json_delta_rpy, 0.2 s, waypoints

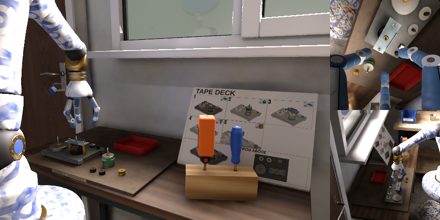R 340 309 156, 0 -1 -100, 91 40 0, 58, tips 0 -37 147, 32 18 146, -32 18 147. Base. Camera 45 -561 377, 60 77 -20, 79 -62 -1

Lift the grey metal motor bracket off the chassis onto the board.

{"arm": {"position": {"x": -8.2, "y": 18.8, "z": -24.3}, "rotation": {"roll": 0.6, "pitch": 0.1, "yaw": -0.7}, "thumb": {"thumb_x": 0.0, "thumb_y": -0.2, "thumb_z": 0.1}, "index": {"index_x": 0.3, "index_y": 0.1, "index_z": 0.1}, "middle": {"middle_x": -0.2, "middle_y": -0.2, "middle_z": -0.7}}}
